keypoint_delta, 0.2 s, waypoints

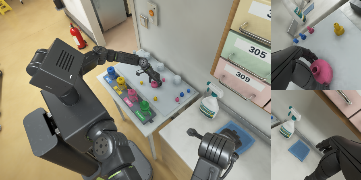R 205 620 186, 0 100 0, 80 0 60, 81, tips 13 -10 103, 18 89 104, 3 90 105, -11 90 102, -24 88 86. L 0 992 760, 0 100 0, -84 0 55, 67, tips 13 2 105, 20 -78 105, 5 -78 105, -8 -34 55, -18 -32 50. Base. Camera 1009, -12 80 58, 99 15 0

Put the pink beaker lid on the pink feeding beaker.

R500500500500500500500500500 L500502499506500497495500505t500497500i500505500m500505500r500500500l500500500 B500500500
